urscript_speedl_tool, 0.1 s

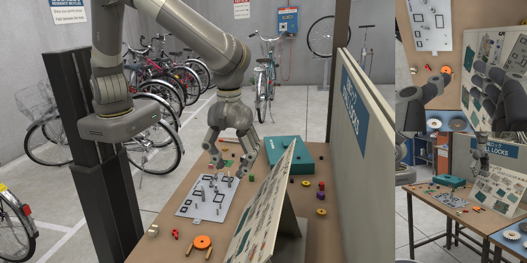R 53 373 669, -2 100 0, 92 2 -39, 40, tips 0 -33 176, 30 31 178, 0 30 178, -30 30 178. Base. Camera 599, -4 38 93, 99 10 0

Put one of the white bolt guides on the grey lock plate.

speedl(in_tool([0.060, -0.170, 0.118, -0.06, 0.01, 0.08]), a=5)
rq_move(187)
set_thumb([0.000, 0.000, 0.000])
set_index([0.000, 0.000, 0.000])
set_middle([0.000, 0.000, 0.000])
set_ring([0.000, 0.000, 0.000])
set_base([0.000, 0.000, 0.00])
